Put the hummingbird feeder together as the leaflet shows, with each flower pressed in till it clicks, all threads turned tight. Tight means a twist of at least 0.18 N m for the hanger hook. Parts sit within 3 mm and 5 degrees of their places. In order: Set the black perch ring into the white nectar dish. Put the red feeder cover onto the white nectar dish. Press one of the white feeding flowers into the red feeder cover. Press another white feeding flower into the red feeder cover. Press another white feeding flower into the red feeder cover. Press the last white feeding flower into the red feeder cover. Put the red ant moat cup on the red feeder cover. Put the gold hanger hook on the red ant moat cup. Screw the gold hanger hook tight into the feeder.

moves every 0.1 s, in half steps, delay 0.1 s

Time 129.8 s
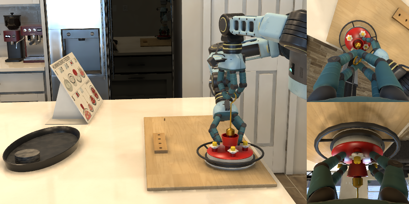C514 R560624607503579438600500505052t519466631i519534631m481534631r481466631e568568716 L560583599500600500451500587000t520504630i519494631m481497631r481506632e592529529

R500500500500500500500 L500500500500492500500
Ri500500501
hold
hold
Ri500499500
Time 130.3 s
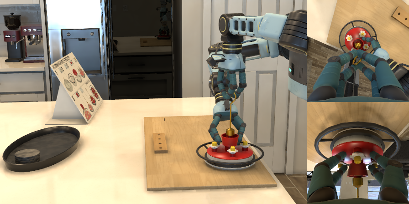C514 R560623607503579438600500504052t519467631i519535632m481534631r481466631e568568716 L560583599500600500451500587000t519504630i519494631m481496631r481506632e592529529

R502500501 L502500501500498500500t500483490i500529480m500529479r500469478
R502498501 L502500501500494500500t500497496i500512491m500512491r500486490
R502494501t500499500 L503500500500486500500t500513501i500491499m500489499r500509498
R502488501 L503498500500474500500t499517502i500483501m500481500r500517500
R502476504 L502498501500466500500t499517502
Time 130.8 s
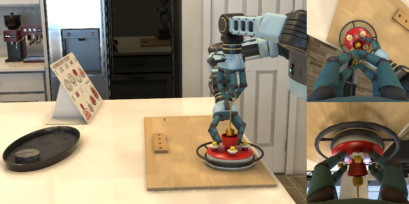C514 R559623607503579438600500504052t519466631i519534632m481534631r481466631e568568716 L560583599500600500447500585000t519509629i519492629m481494629r481509630e592529529

R504460508t499500500 L502496501500460500500t499514501m500484501
R503440517 L502492501500458500500t500506500
R502420528 L504482501500458500500t500501500m500497500
R500406542 L507458497500466500500
R501402557 L514422491m500501500e521470498
